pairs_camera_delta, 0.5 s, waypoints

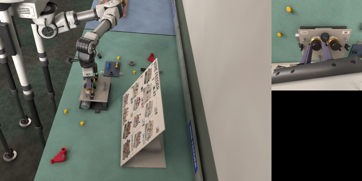R -231 -34 1324, -5 72 69, -19 -69 70, 30. Base. Camera 1016, 7 -72 -69

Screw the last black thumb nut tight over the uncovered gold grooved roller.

position x=+0 y=-1 z=-1 rotation rx=+3.7 ry=-46.2 rz=-44.1 | base forward=+0 left=+0 turn_left=+0.0
